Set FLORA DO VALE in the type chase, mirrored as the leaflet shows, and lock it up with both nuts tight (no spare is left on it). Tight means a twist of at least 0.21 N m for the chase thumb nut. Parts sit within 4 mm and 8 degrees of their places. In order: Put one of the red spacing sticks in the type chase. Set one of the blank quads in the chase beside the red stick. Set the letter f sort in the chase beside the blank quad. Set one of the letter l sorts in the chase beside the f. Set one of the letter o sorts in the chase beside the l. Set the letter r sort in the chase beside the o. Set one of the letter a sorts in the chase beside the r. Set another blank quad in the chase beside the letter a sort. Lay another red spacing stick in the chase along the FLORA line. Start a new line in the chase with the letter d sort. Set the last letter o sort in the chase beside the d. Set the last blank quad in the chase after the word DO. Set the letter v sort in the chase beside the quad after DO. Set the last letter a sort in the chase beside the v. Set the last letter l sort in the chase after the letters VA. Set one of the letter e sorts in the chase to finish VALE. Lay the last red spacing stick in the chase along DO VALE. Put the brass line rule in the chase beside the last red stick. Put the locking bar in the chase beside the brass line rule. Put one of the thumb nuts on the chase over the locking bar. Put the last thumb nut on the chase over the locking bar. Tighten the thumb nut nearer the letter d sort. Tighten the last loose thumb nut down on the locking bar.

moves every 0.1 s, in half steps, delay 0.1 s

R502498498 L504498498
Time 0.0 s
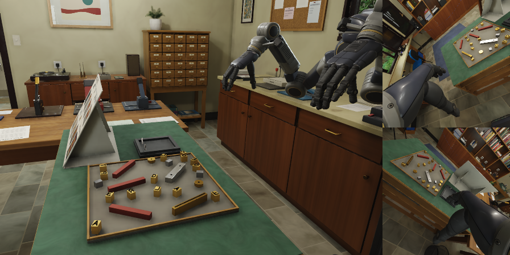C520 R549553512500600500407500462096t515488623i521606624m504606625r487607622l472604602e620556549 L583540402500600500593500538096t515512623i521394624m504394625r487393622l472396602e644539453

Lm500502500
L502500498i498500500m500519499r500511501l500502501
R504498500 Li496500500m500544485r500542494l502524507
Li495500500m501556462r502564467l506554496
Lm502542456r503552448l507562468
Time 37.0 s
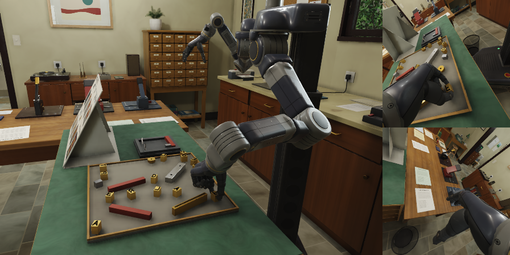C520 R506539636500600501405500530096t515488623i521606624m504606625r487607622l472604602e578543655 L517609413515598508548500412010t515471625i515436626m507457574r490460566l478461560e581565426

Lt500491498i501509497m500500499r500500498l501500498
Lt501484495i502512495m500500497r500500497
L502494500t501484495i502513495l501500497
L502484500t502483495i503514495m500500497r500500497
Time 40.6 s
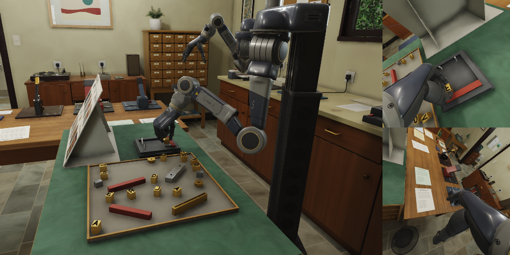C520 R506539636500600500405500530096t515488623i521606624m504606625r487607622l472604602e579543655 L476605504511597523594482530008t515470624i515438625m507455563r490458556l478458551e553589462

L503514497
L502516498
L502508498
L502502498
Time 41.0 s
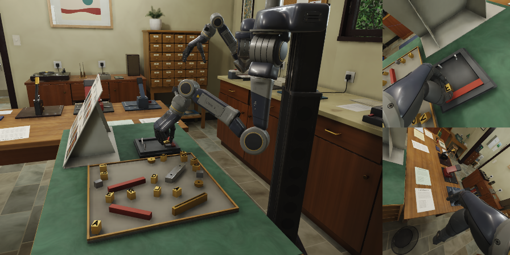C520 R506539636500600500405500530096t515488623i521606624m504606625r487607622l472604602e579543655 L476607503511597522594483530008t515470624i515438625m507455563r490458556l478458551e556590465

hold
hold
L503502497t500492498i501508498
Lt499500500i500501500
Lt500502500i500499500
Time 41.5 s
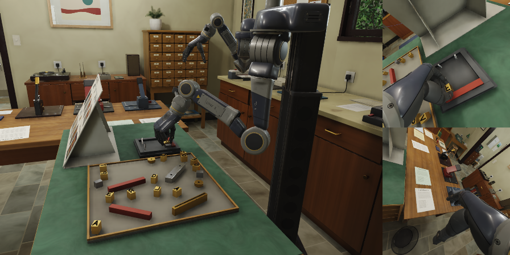C520 R506539636500600500405500530096t515488623i521606624m504606625r487607622l472604602e579543655 L477607503511597522594483530008t516470624i515438625m507455563r490458556l478458551e556590465

Lt500503500i500498500
Lt500504500i500497499
L502498498t499506500i500495499m500500502r500501502l500501501
L502490500t499506500m500503504r500502506l501503503
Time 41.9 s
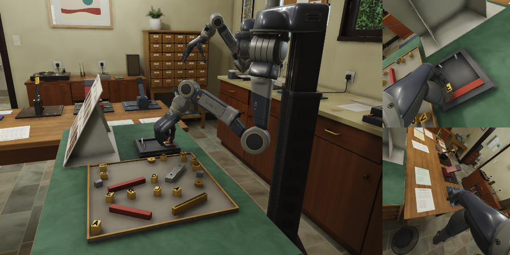C520 R506539636500600500405500530096t515488623i521606624m504606625r487607622l472604602e579543655 L477607503511597522594483530011t516472624i515435626m507455563r490458556l478458551e557590465

L500478500t499504500i500497500m500502507r500501505l501502506
L501460494500496500500t499500500m499501507l501501503
L504448484498488502500m499500506r500500502l500500502
L502458462491468504500m500499504r500500502l500500502e467490482
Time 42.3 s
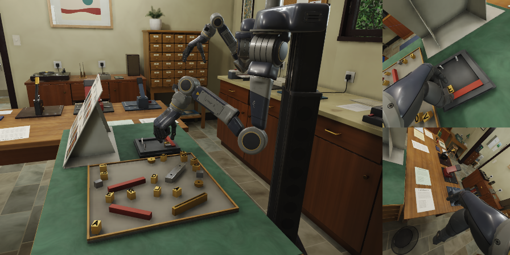C520 R506539636500600500405500530096t515488623i521606624m504606625r487607622l472604602e579543655 L477603503511597522593483532018t515477624i515431625m507457569r490459561l478460555e552589462

L504480435485446505500m500500502e481494492
L505494415479428503500m500499502r500500502
L502504408475418501500r500500502l500500502
L500520418478426497500r500500502
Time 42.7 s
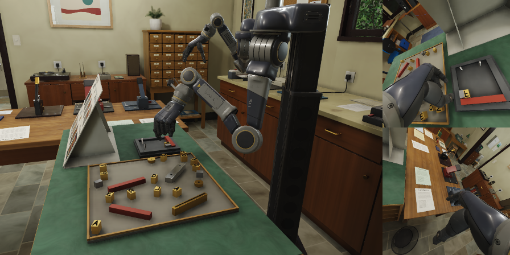C520 R506539636500600500405500530096t515488623i521606624m504606625r487607622l472604602e579543655 L477597490501599514575491565017t515476624i515430625m506457573r490459563l478460557e548587460

L498534436482444496500r500500502e500506529
L501534461488468497500l501500501e511510533
L505526485494488499500e513506517
L503512495498496500500e505502505
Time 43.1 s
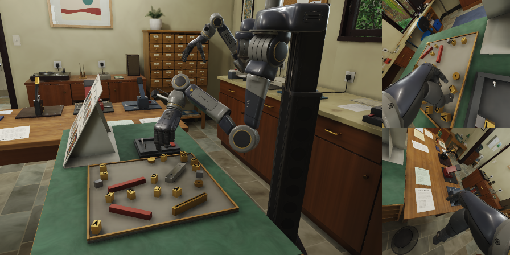C520 R506539636500600500405500530096t515488623i521606624m504606625r487607622l472604602e579543655 L476603476500600501541499591017t515476624i515430625m506457574r490460566l478460559e547588464

hold
hold
hold
hold
L502500498
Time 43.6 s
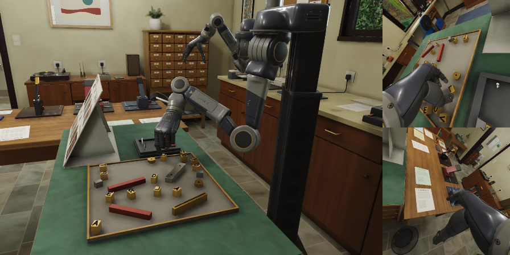C520 R506539636500600500405500530096t515488623i521606624m504606625r487607622l472604602e579543655 L476604475500600500540500592017t515476624i515430625m506457574r490460566l479460559e547588465

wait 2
L500506498
L502514498500498500500
L502520498500494500500
L502522500500494500500
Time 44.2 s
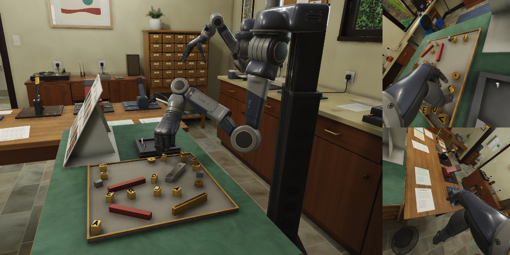C520 R506539636500600500405500530096t515488623i521606624m504606625r487607622l472604602e579543655 L476606475500600500539500592017t515476624i515430625m506457574r490460566l479460559e548589465

L502514500
hold
L500500498
hold
hold
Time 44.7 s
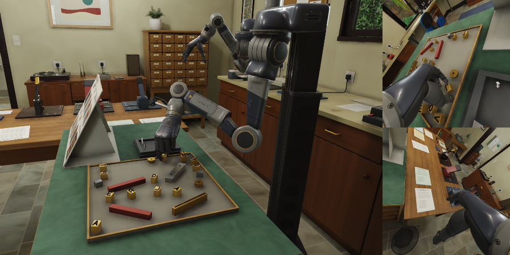C520 R506539636500600500405500530096t515488623i521606624m504606625r487607622l472604602e579543655 L476609475500600500537500593017t515476624i515430625m506457574r490460566l479460559e549589466

hold
Lt500496500i500504500
hold
Lt500496500
Lt500496500i500504500
Lt500496500
Lt500496500i500504500
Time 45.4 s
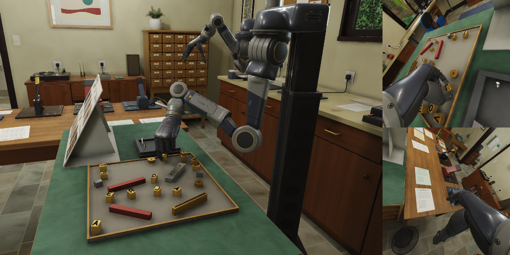C520 R506539636500600500405500530096t515488623i521606624m504606625r487607622l472604602e579543655 L476609475500600500537500593010t515471624i515435625m506457574r490460566l479460559e549589466

Lt500500499i500501500
Lt501495498i501506498m500500499r500500499l500500499
Lt501489497i501511497m500500497r500500497l500500497
Lt501486496i502513496
L502494498m500500497r500500497
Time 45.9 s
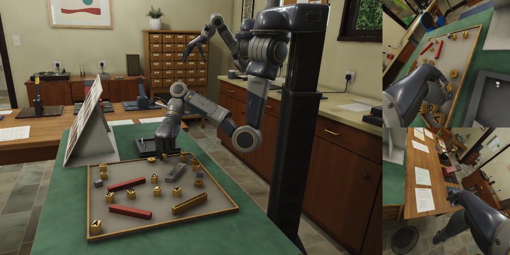C520 R506539636500600500405500530096t515488623i521606624m504606625r487607622l472604602e579543655 L476609475500600500537500593007t515469624i515437625m506456572r490460564l478460558e549589466

L502486498i502513496m500500497r500500497l501499498
L502476498m500500497l501499498
L500468500m500500497r500500497l501499498e483496502
L500464500m500500497r500499497l500500498e491504533
